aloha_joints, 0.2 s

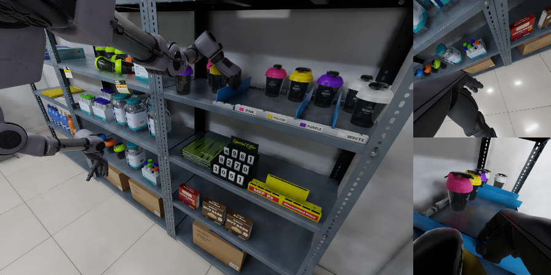R joints 62 -8 31 -45 -88 115, 726 -299 1301, 35 -7 -94, -20 -98 0, 0, tips 15 40 123, 21 53 125, 5 53 124, -11 40 63, -27 38 57. L joints 0 -3 63 -11 -56 14, 330 263 858, -50 0 -87, -85 -18 49, 96, tips 15 12 123, 26 -105 124, 5 -106 125, -16 -106 122, -40 -102 103. Torso joints 762. Base. Camera -137 -516 1529, 80 32 -50, 39 -92 3
[-0.003, -0.052, 1.097, -0.195, -0.984, 0.246, 1.00, 0.015, 0.012, 0.123, 0.026, -0.105, 0.124, 0.005, -0.106, 0.125, -0.016, -0.106, 0.122, -0.040, -0.102, 0.103, 1.080, -0.144, 0.543, -0.789, -1.537, 2.007, 0.00, 0.015, 0.040, 0.123, 0.021, 0.053, 0.125, 0.005, 0.053, 0.124, -0.011, 0.040, 0.063, -0.027, 0.038, 0.057, 0.762, 0.000, 0.000, 0.000]

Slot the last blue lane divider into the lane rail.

[-0.003, -0.052, 1.097, -0.194, -0.984, 0.246, 1.00, 0.015, 0.012, 0.123, 0.026, -0.105, 0.124, 0.005, -0.106, 0.125, -0.016, -0.106, 0.122, -0.040, -0.102, 0.103, 1.071, -0.145, 0.583, -0.792, -1.549, 1.994, 0.00, 0.019, 0.070, 0.107, 0.020, 0.036, 0.118, 0.005, 0.039, 0.116, -0.011, 0.040, 0.061, -0.027, 0.038, 0.055, 0.762, 0.000, 0.000, 0.000]
